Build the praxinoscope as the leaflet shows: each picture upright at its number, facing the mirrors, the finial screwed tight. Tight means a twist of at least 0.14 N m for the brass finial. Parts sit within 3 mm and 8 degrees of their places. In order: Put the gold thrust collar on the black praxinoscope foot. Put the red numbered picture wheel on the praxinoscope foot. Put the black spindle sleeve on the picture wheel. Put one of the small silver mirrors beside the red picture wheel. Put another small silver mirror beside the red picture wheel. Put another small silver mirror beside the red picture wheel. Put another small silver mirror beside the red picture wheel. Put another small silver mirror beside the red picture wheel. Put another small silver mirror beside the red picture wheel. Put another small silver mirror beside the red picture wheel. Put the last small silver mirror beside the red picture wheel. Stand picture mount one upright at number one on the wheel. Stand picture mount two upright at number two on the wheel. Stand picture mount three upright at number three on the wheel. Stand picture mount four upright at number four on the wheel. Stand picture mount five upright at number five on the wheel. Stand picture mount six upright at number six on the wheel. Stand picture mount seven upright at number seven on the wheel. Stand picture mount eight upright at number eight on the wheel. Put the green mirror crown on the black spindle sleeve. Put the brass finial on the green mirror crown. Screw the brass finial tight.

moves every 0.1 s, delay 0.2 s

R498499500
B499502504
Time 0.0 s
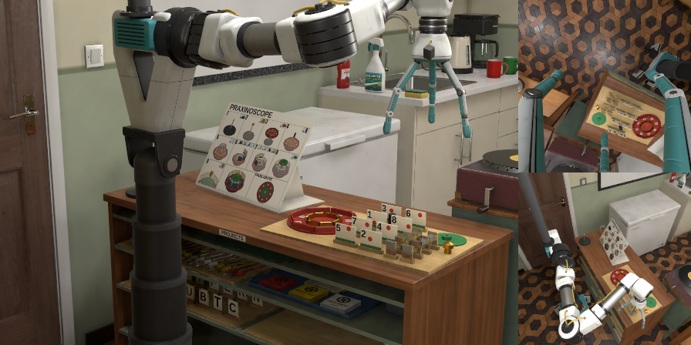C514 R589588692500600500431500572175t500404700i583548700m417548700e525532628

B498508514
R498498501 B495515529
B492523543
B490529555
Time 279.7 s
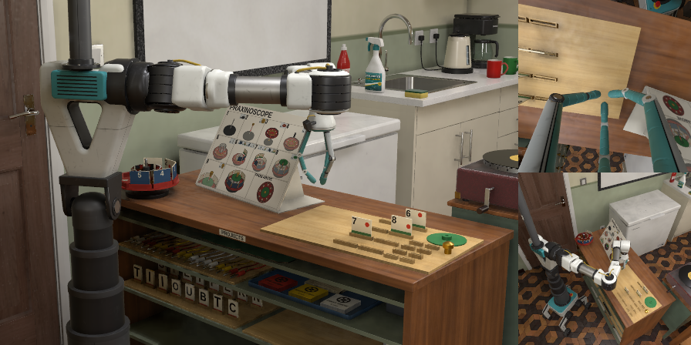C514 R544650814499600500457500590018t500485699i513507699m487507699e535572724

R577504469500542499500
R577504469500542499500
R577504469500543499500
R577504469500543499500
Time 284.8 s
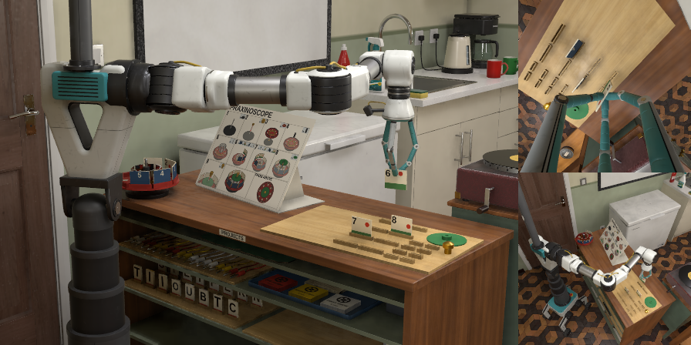C514 R588639797501600500546500589000t500492699i505503698m496503699e535570720

R417497531500468501500
R416497531500468501500
R417498531500468501500
R417497531500468501500
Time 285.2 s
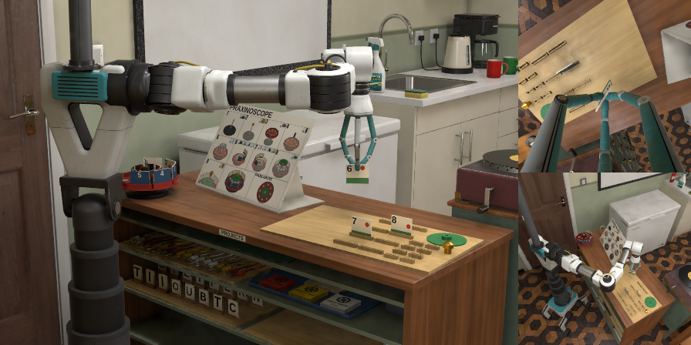C514 R563638808501600500513500599000t500492699i505503698m496503699e534570719

R418497530500468501500
R418497530500468501500
R418497531500468501500
R417497531500468501500e504510549
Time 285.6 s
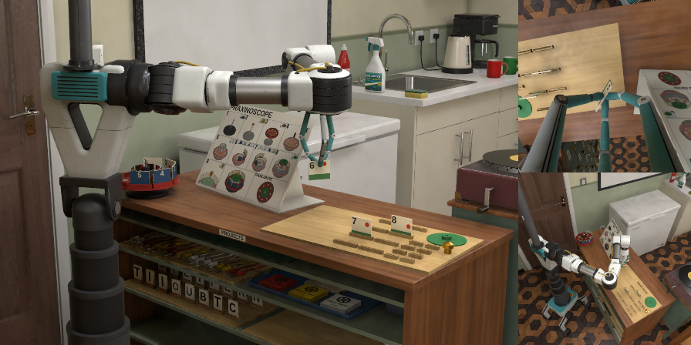C514 R537637818501600500478500598000t500492699i505503698m496503699e536572727

R417497531500468501500e502508553
R417497531500468501500e499508558
R418497530500468500500
R418498530500468500500
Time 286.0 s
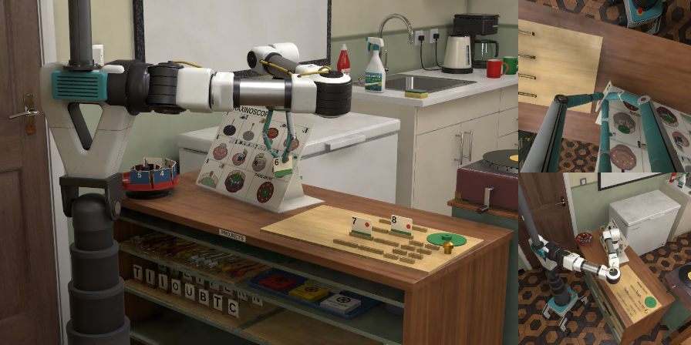C514 R512637829500600500446500584000t500492699i505503698m496503699e538576742

R418498531500468501500
R418498531500468501500
R417497531500468501500e474508575
R417497530500468500500
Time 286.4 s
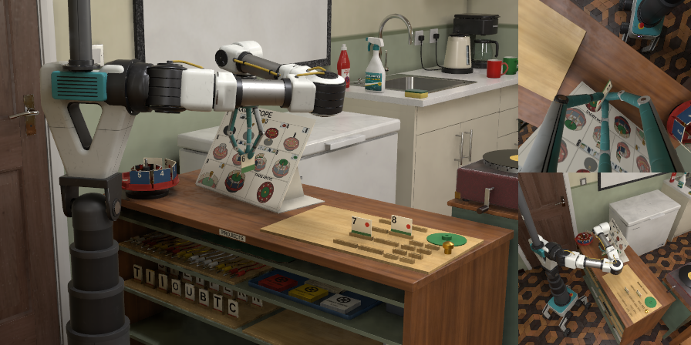C514 R487636839501600500420501560000t500492699i505503698m496503699e536580764

R417497530500468500500
R417498530500468500500e460493569
R417498531501468501500e454489566
R418498531501468501500e450489562
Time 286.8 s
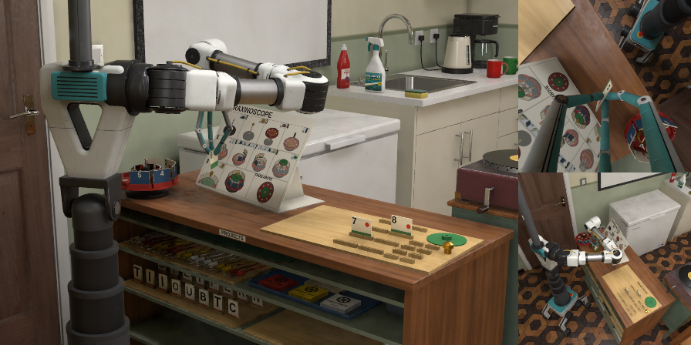C514 R461636850500600499404501529000t500492699i505503698m496503699e526582790

R418498530501468501500
R418498530501468500500
R418498530501468500500
R417498530501468500500
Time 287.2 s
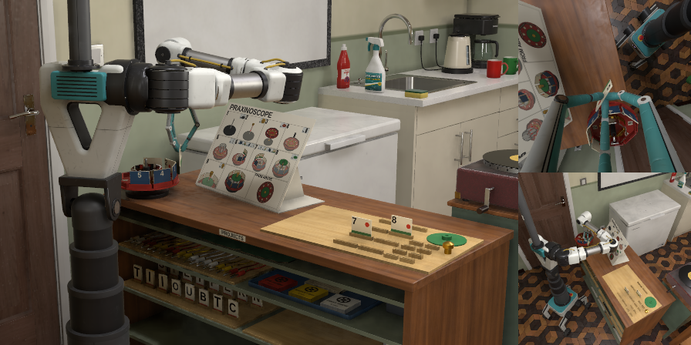C514 R436636860500600499400500494000t500492699i505503698m496503699e510579812

R417498531501468501500
R422505529501470501500
R431516525501474501500
R448529518501480500500e454511517
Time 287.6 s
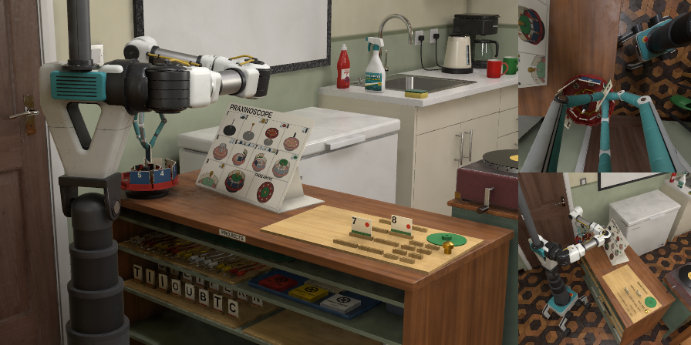C514 R410636871501600499408500460000t500492699i505503698m496503699e489579829

R469539510e475517507
R486539504
R496531500
R499520500
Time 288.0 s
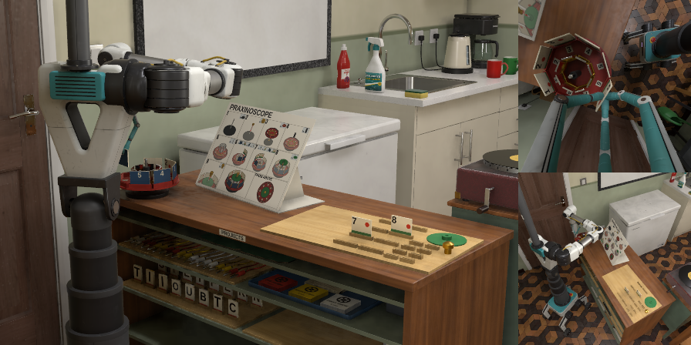C514 R392643878501600499421500439000t500492699i505503698m496503699e472581836

R499511499
hold
hold
Rm513491494
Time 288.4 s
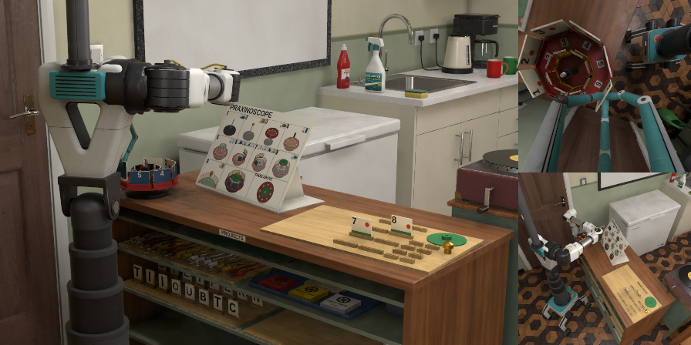C514 R391651879500600500422500438000t500492699i505503698m496503699e472586836

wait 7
R499500499
hold
hold
R498501500
R498501500499500499500
R498502500
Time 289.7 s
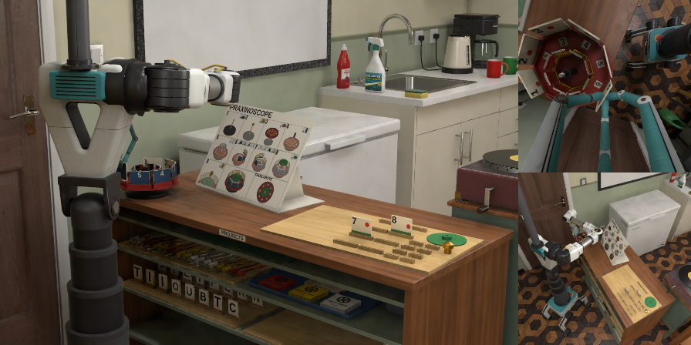C514 R391652879500600500422500438000t500492699i505503698m496503699e472586835

R498503500
R498504499
R498504499
R499506499
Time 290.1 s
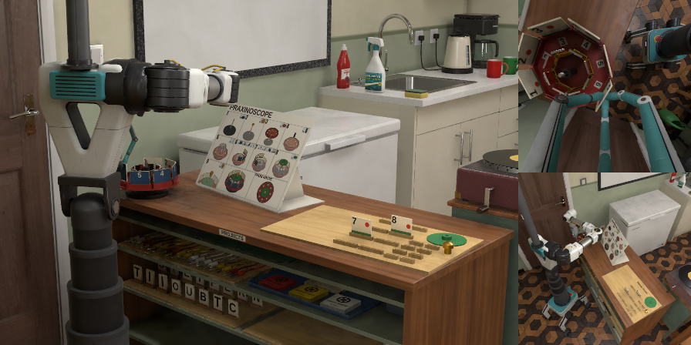C514 R391653879501600499422500438000t500492699i505503698m496503699e471586836

R499507499
R499508499
R499508499
R499506499
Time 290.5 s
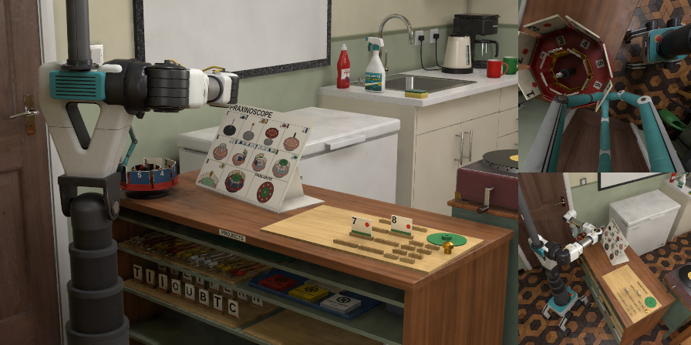C514 R391655879501600499422500438000t500492699i505503698m496503699e471587836

R499504499
hold
hold
hold
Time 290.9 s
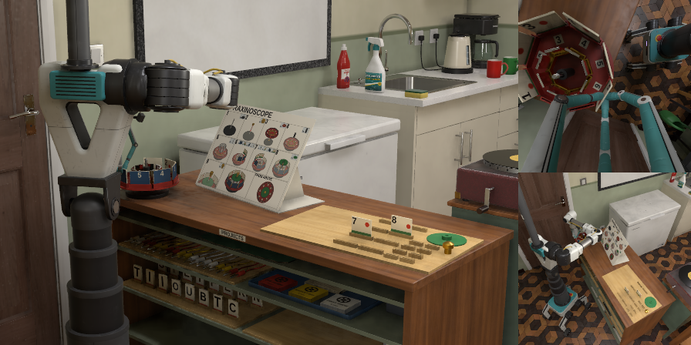C514 R391657879501600499422500438000t500492699i505503698m496503699e471589835

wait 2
Rt500506498i493496497m506495497
Rt500500501i500500501m500500501
Rt500499500i501500500m499500500
Rt500499500i501501500m499501500
Rt500498499i502501499m498501499
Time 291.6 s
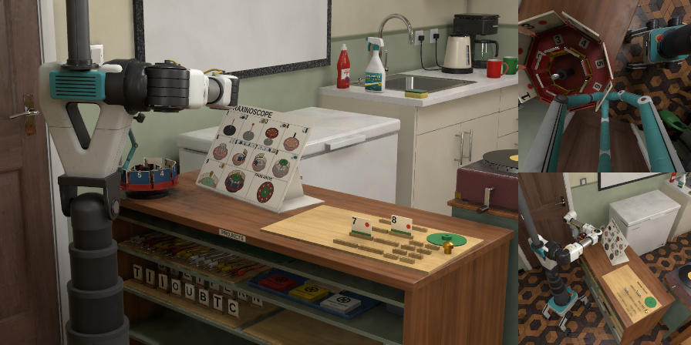C514 R391657879501600499422500438002t500491699i506504699m496504699e471589835

Rt500498499i502501499
Rt500495500i505502500m493503500
Ri505502501
Ri504502501
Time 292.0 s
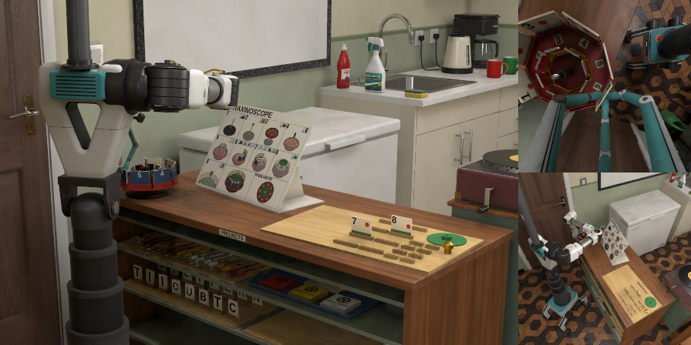C514 R391657879501600499422500438006t500489699i508505698m494505699e471589835

hold
R498499499m499500500
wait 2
R498498498
R498493498
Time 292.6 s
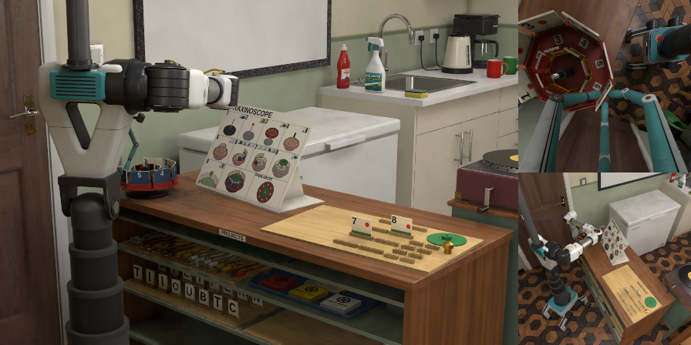C514 R391657879501600499422500438017t500485699i513507699m487508699e470589835

R498485498
R502474498501502500500
R509462497501504500500
R526462492501511501500
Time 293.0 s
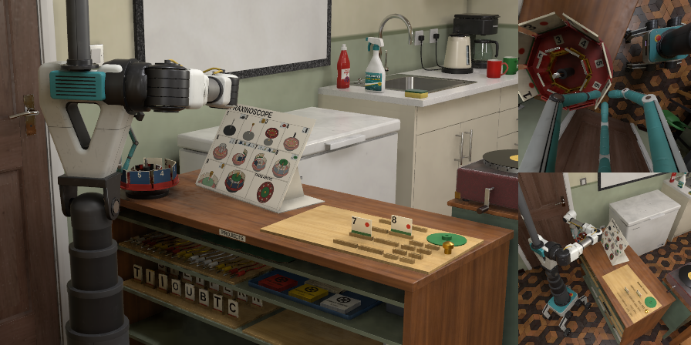C514 R390655878501600499422500438017t500485699i513507699m487508699e470588836

R548473486500520501500
R566486480500528501500e563497473
R577496476499533500500e569502465
R581499474499535500500e569501459
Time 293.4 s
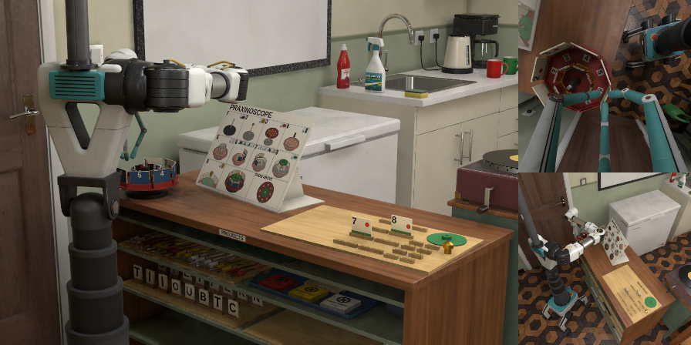C514 R399645876500600500414500449017t500485699i513508699m487508699e478584834

R581501472499535500500
R580501471499535499500
R579502469499535499500
R579502468499536499500
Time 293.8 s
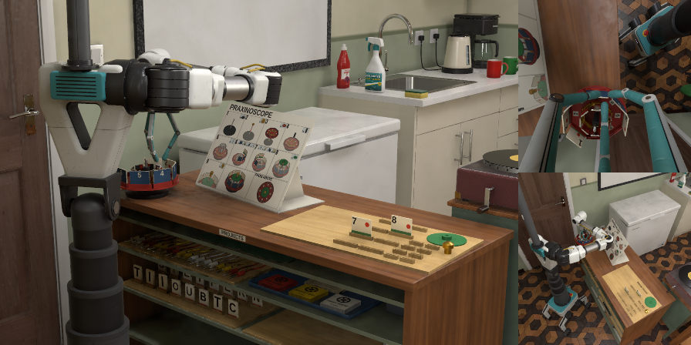C514 R425645868499600500401499484017t500485699i513508699m487508699e500584821

R578502466499536499500
R578502464500536499500
R577502463500536499500e546493425
R576503461500536499500
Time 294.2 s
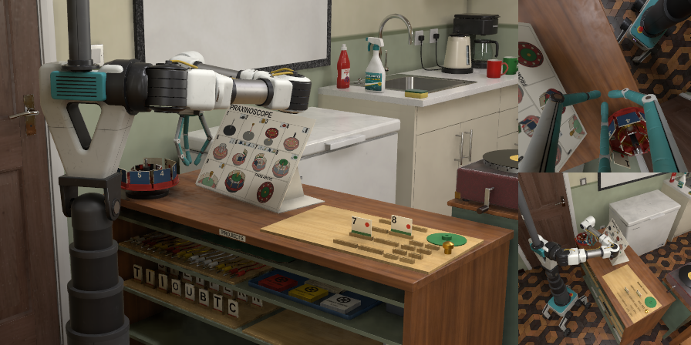C514 R450646857500600500403500523017t500485699i513508699m487508699e518585802

R575502460499536500500
R575502459499536500500
R574502458499536500500
R573503456500535499500
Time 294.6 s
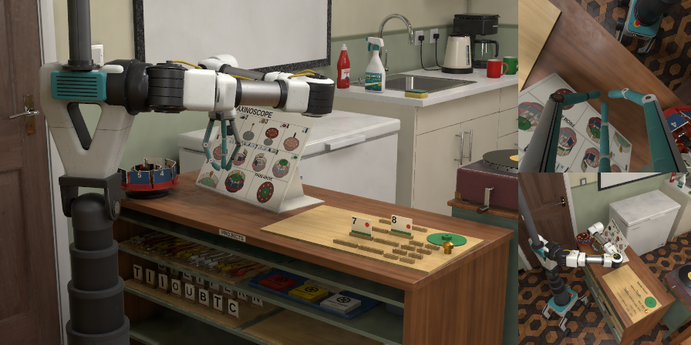C514 R475647845500600500419500559017t500485699i513508699m487508699e532583777

R573503454500535499500
R572503453500536499500
R571503452499536499500
R570503450499536500500
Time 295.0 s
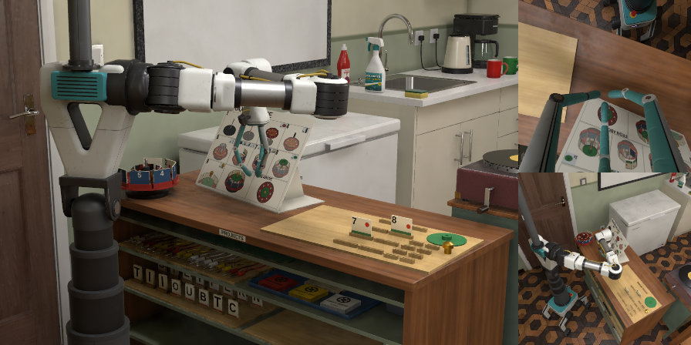C514 R498648831500600500448500585017t500485699i513508699m487508699e537579751

R569503449500536500500
R568503447500536499500
R567503446500535499500e484483438
R566504445500535499500
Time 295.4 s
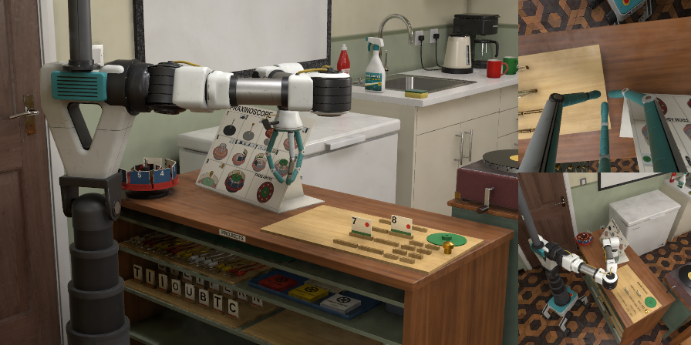C514 R520650815499600500485500599017t500485699i513508699m487508699e536573727

R565504444500535499500
R564505443500535499500
R563505441499535499500e482489462
R559505443500534500500
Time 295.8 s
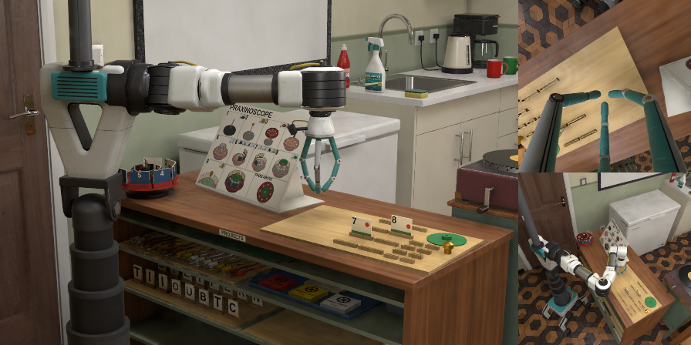C514 R541652798500600500523500597017t500485699i513508699m487508699e530568708

R553506448500531500500
R542510457500524499500
R528515470500516499500
R516519483500510499500
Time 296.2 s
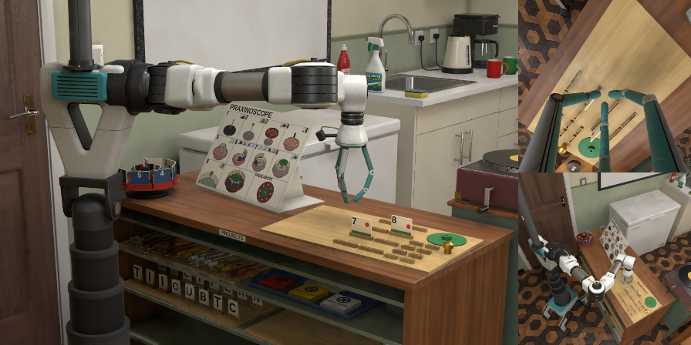C514 R560654780499600500556500583017t500485699i513508699m487508699e525564697

R507520492
R502519497
R500516499
R499513499
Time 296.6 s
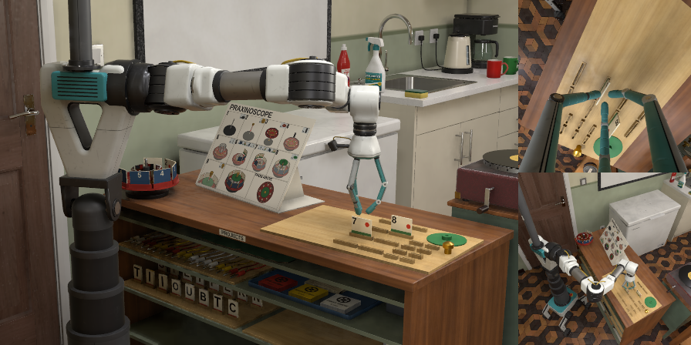C514 R566660774500600500565500576017t500485699i513508699m487508699e523563695

R498511499
R498508500
R498506500
R499503500
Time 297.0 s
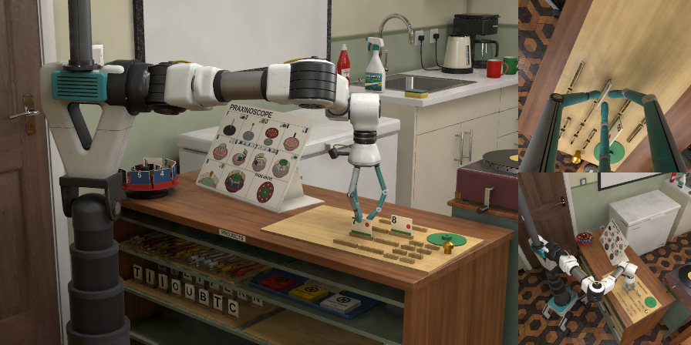C514 R566665774500600500566500575017t500485699i513508699m487508699e524563696

hold
hold
hold
hold
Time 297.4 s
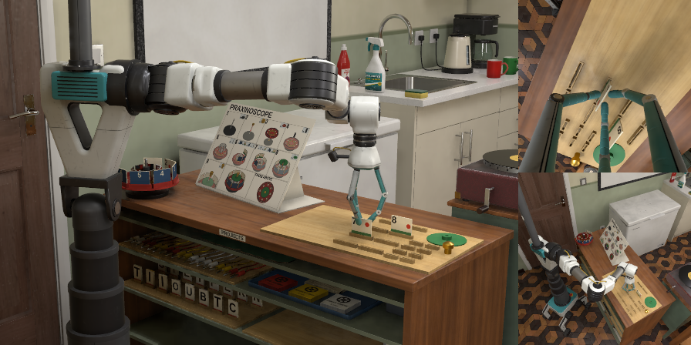C514 R566666774500600500566500575017t500485699i513508699m487508699e524563696

hold
hold
hold
hold
R499498501
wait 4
Rt500505500i497498500m504498500
hold
R498499499t500505500i496498500m504498500
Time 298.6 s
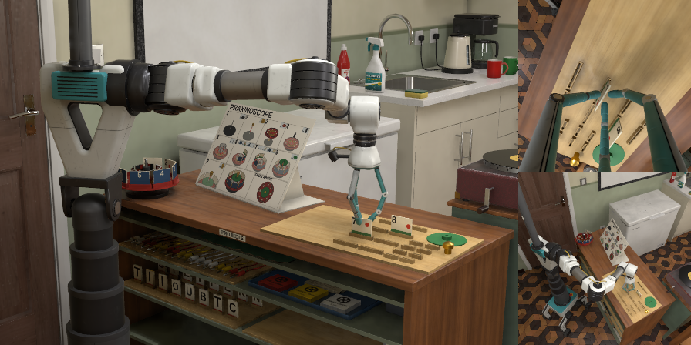C514 R566666774500600500566500575017t500485699i513507699m487508699e524563696

Rt500505500i496498500m504498500
Rt500505500m504498500
Rt500499500i496497500m504497500
Rt500499500i501500500m504497500
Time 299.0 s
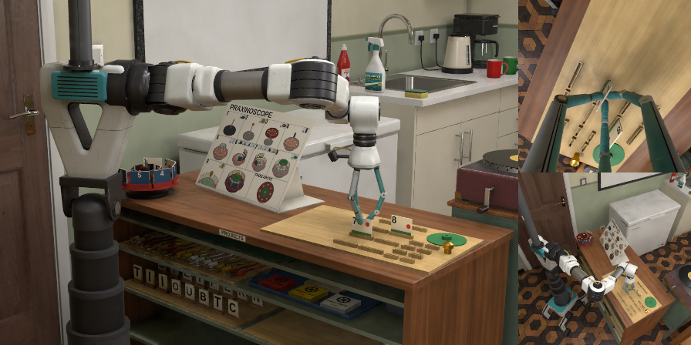C514 R566666774500600500566500575006t500491700i508505699m492505699e524563696

Rm504496500
Rt500506498i496497498m504497498
Rt500510496i489493496m509494495
Rt500514494i484490493m514491492
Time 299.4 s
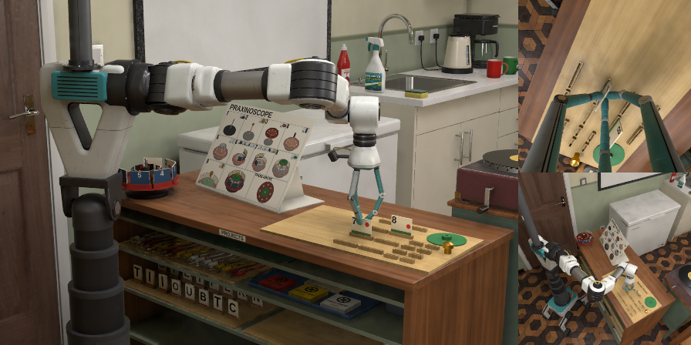C514 R566666774500600500566500575004t500490700i508505699m495503700e524563696

hold
R499495500t500512496e501505501
R499488500
R499476500
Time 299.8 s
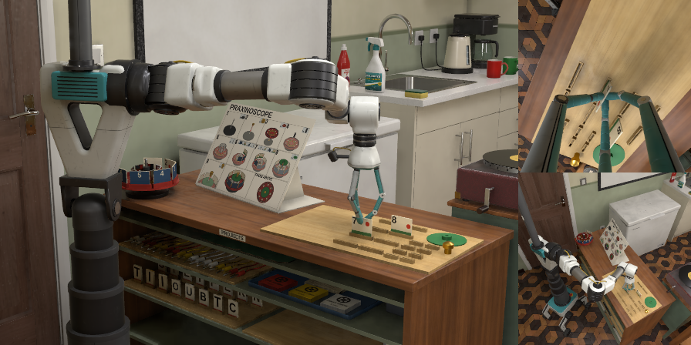C514 R566666774500600500566500575000t500493698i505504699m497504699e524563696

R499463499
R496448502500499500500
R492434505500497500500e497499495
R480435516499493500500e501502501
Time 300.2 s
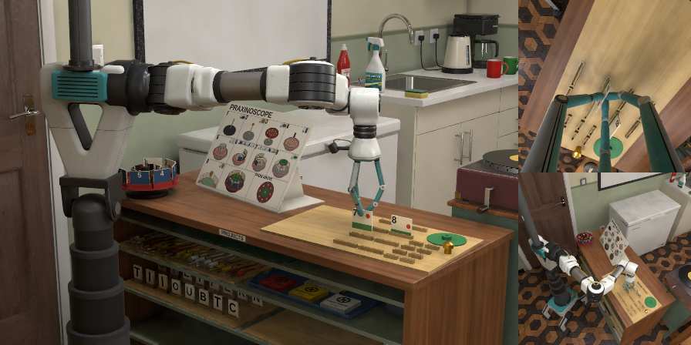C514 R566659774500600500566500576000t500492699i505504699m497503699e523563695

R463449531499487500500e508505513
R448469545499481500500e514506524
R439484553499477500500e518509532
R435492555500476501500e519511536
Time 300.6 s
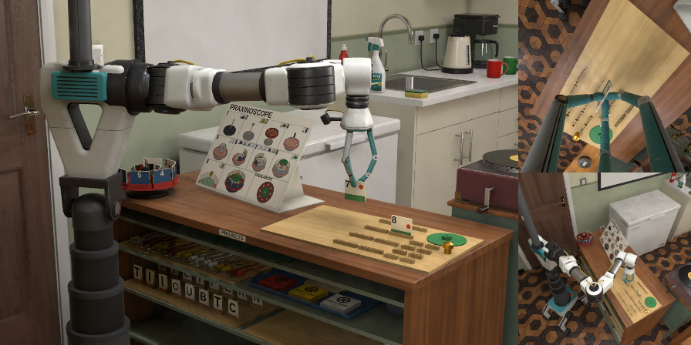C514 R559641780500600500559500581000t500492699i505504699m497503699e523563694

R433495555500475501500
R432496555500475501500
R431497555500475501500
R430497554500475501500
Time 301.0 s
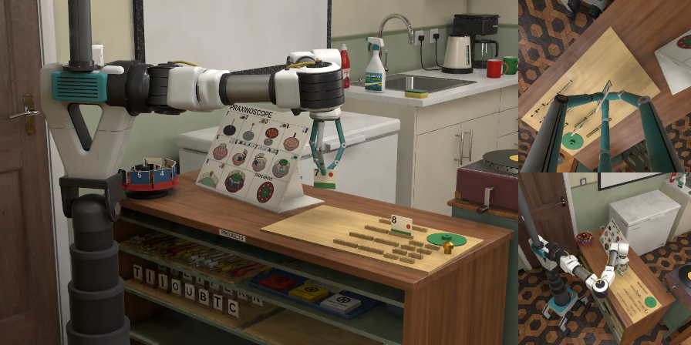C514 R540638798500600500536500593000t500492699i505504699m497503699e529566705

R429497552500475500500
R429497551501475500500
R428497550501475500500e508515572
R428497550501475501500
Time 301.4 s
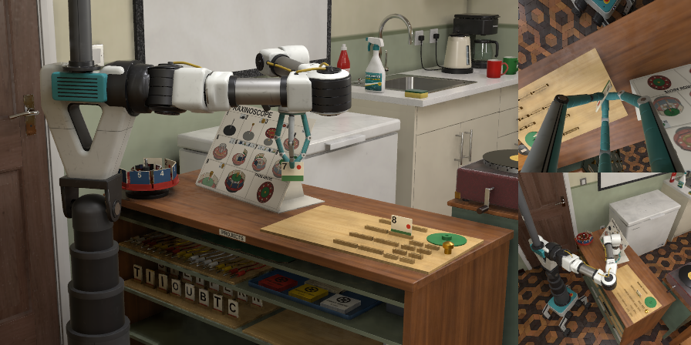C514 R519637815500600499509501600000t500492699i505504699m497503699e535572724

R427497550500475501500
R427497549500475500500
R426497548500475500500
R425497547501475500500
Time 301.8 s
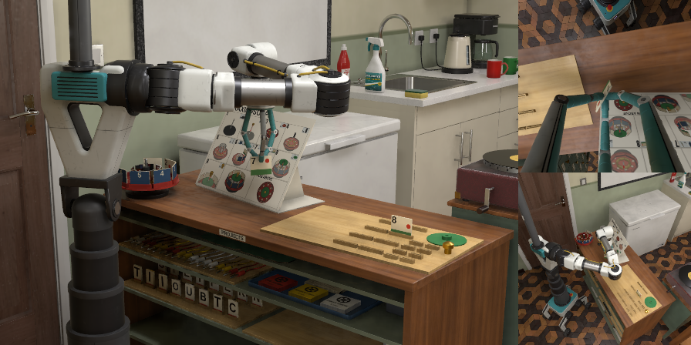C514 R497637832500600500482500598000t500492699i505504699m497503699e538577748

R425497545501475501500
R424497545501475501500m512490494e467507578
R424497544501475501500e462504575
R423498543500475500500e458498572
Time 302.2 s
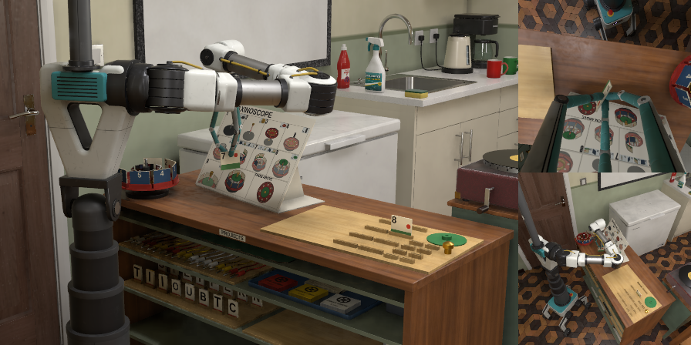C514 R474636848500600500456500590000t500492699i505504699m497503699e532581776

R423498542501475500500e453489568
R423498541501475500500e449488564
R423497541501475500500e445490560
R422498540501475501500e441495556
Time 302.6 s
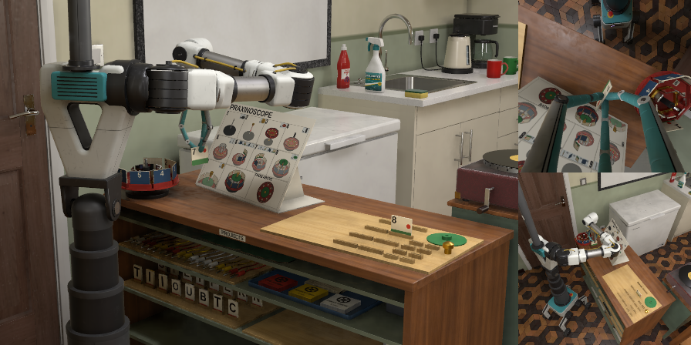C514 R450636862500600499433501574000t500492699i505503699m496503699e519581801

R422498539501475501500
R421498538501475501500
R421498537501475500500
R420498537501475500500
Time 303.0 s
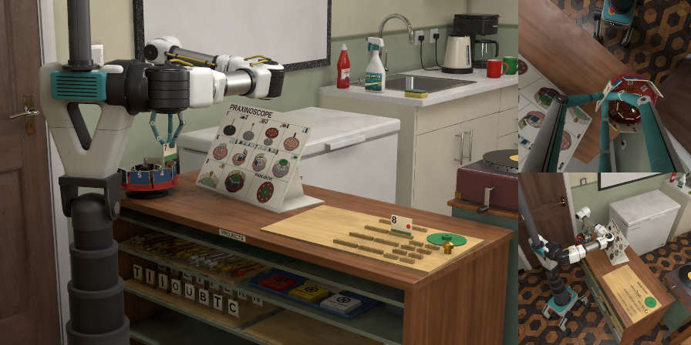C514 R426636876500600499415500553000t500492699i505503699m496503699e501578820

R420499536501475500500
R424505533501477500500
R432516528501479500500e432503519
R449529521502484501500e450510512
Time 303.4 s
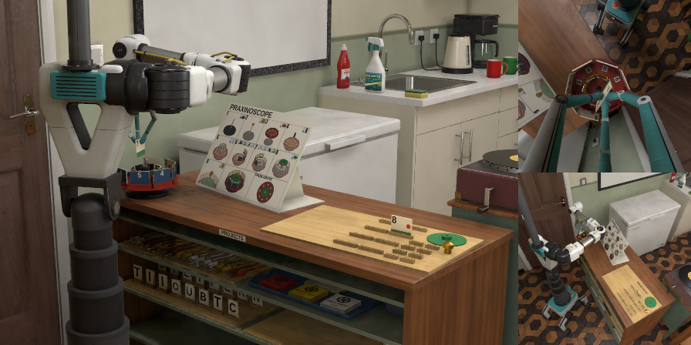C514 R402636888500600499404500528000t500492699i505503699m496503699e478577834

R469539512e471515506
R487539505e490519501
R496531501
R499519499
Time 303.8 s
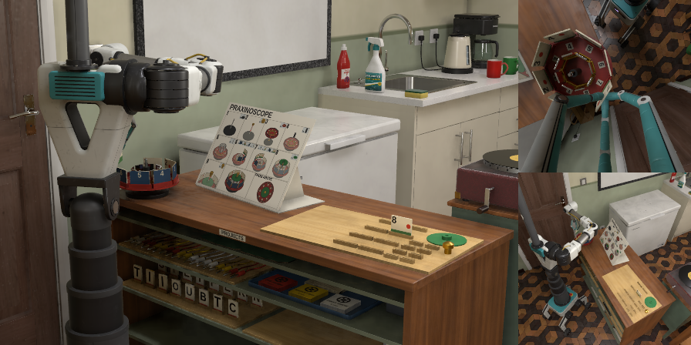C514 R386645895500600499401500512000t500492699i505503699m496503699e459579839

R499511499
hold
hold
R499500499500500499500
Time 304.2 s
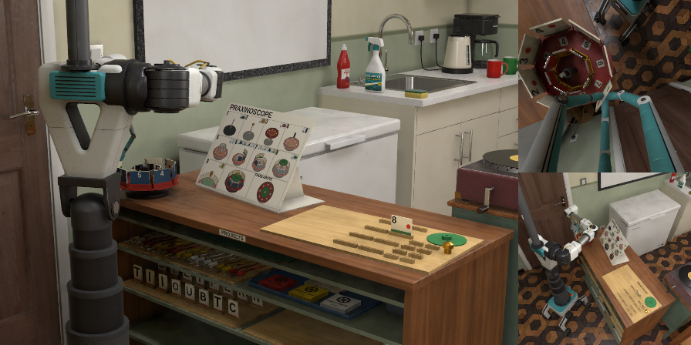C514 R386651896499600500401499511000t500492699i505503699m496503699e459583839

hold
hold
hold
hold
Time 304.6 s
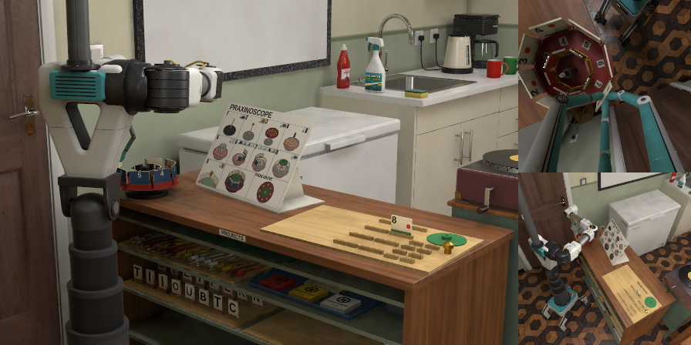C514 R386652896500600500401500511000t500492699i505503699m496503699e459584839

hold
hold
hold
hold
R499499498
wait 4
R498501499499500500500
R498502500498501501500
R498503500
R499503500
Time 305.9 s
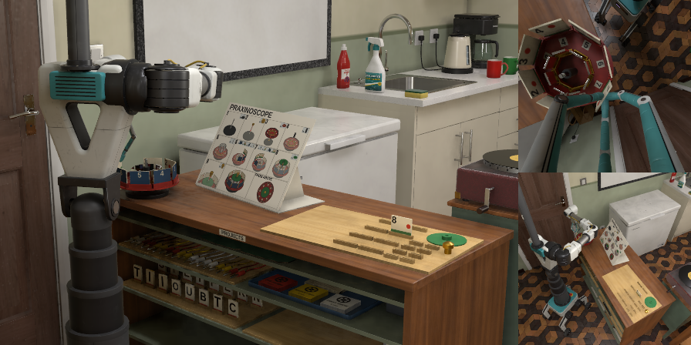C514 R386652895500600500401500511000t500492699i505503699m496503699e459584839

R499503499
R499504499
R499506499
R499508499
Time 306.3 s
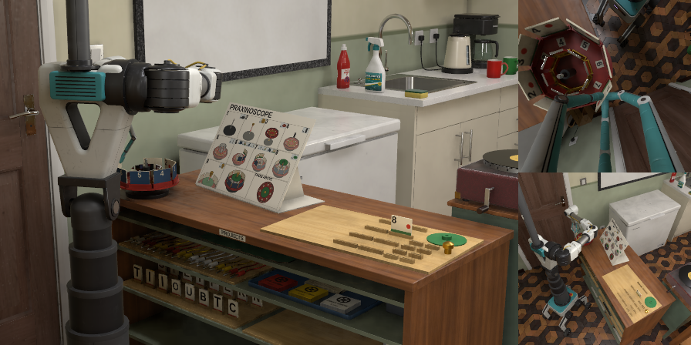C514 R386653895499600498401499512000t500492699i505503699m496503699e459584839

R499508499
R499508499
R499506499
hold
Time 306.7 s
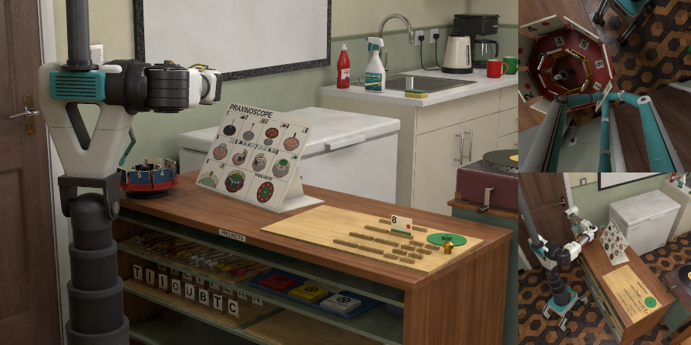C514 R386656895499600498401499512000t500492699i505503699m496503699e459586839

hold
hold
hold
hold
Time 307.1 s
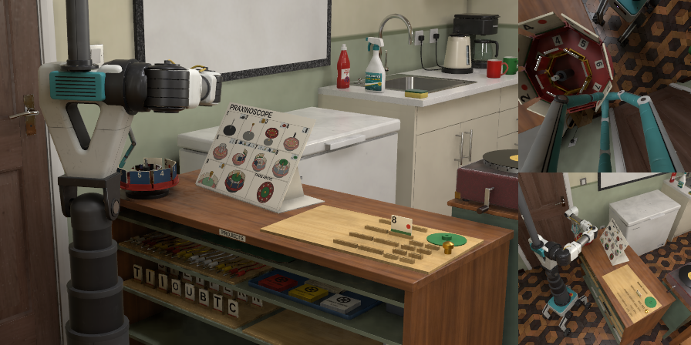C514 R386657895499600498401499512000t500492699i505503699m496503699e458587839

hold
Rt500506498i493496497m507495497
R498499499t500501500i500500501m500500501
Rt500499500i501500500m499500500
Rt500498500i501500500m499500500
Rt500498499i502501499m498501499
Rt500498499i502501499m498501499
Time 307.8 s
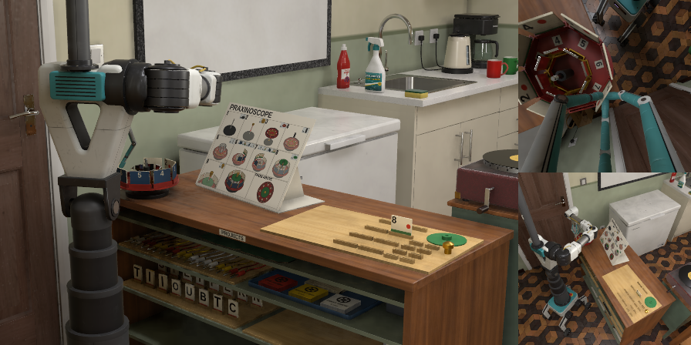C514 R386657895499600498401499512003t500490699i506505699m495504700e458587839

Rt500495500i505503500m493504500
Rt500496501i505502501
Rm495502501
Rm498500500
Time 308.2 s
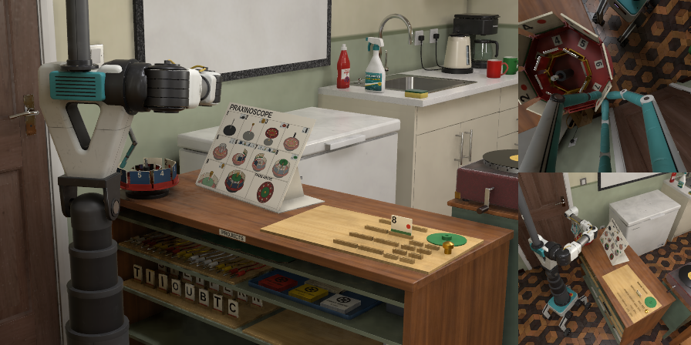C514 R386657895499600498401499512013t500486699i510507699m490507699e458587839

hold
Ri501501500
R498499499
R497498499
R497493499
R498485500
R502473498501501499500
